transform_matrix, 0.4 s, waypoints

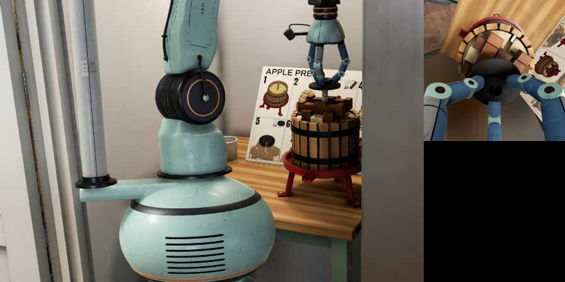R 208 -332 1031, -2 1 -100, 88 -47 -2, 32, tips 0 -23 147, 22 13 146, -20 12 146. Base. Camera -1533 -68 1423, 95 2 -30, 0 -100 -6
matrix: 0.473 0.881 -0.015 0.208 0.881 -0.473 0.014 -0.332 0.005 -0.020 -1.000 1.031; gripper: 0.032; thumb: 0.000 -0.023 0.147; index: 0.022 0.013 0.146; middle: -0.020 0.012 0.146
base: 0.000 0.000 0.000

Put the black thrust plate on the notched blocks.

matrix: 0.474 0.881 -0.014 0.208 0.881 -0.473 0.013 -0.332 0.005 -0.019 -1.000 1.022; gripper: 0.018; thumb: 0.000 -0.010 0.141; index: 0.005 0.001 0.138; middle: -0.004 0.003 0.138
